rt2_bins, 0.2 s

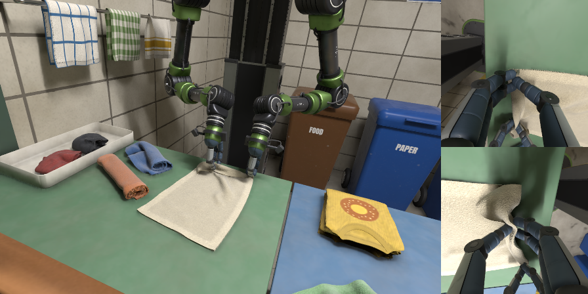R 274 -6 831, -7 7 -100, -100 -3 7, 1, tips 0 -12 146, 12 6 147, -12 6 147. L 257 126 829, -6 -7 -100, 100 7 -7, 0, tips 0 4 145, 12 -6 148, -12 -2 146. Base. Camera 1011 264 1273, -86 -29 -43, -36 93 8

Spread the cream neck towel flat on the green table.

0 128 128 128 128 128 128 255 128 119 130 128 137 130 128 138 130 128 128 128 128 128 128 255 128 138 131 128 118 130 128 118 130 128 128 128
